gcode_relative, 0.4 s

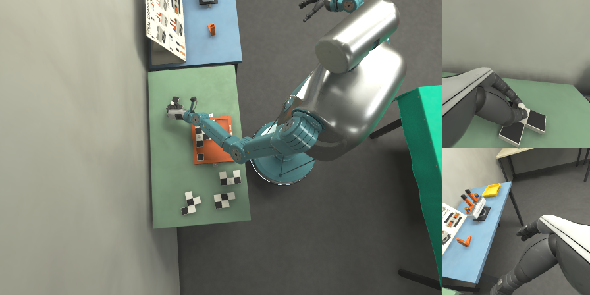R 319 -371 247, 51 63 -59, 54 -77 -35, 96, tips 15 -12 123, 21 106 124, 4 106 125. L 620 296 28, 63 -44 -63, -57 -82 0, 0, tips 15 -37 124, 16 -59 125, 7 -44 69. Base. Camera 97 578 1399, 14 -17 -98, -82 -58 -1

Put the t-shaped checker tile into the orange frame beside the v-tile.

T2 G91 G1 X-12.1 Y0.8 Z40.0 A0.0 B0.0 C1.1 S0.4
T2 M100 (thumb) 0.2 3.1 1.4
T2 M100 (index) -0.3 -2.8 0.8
T2 M100 (middle) 0.1 -0.2 -4.0
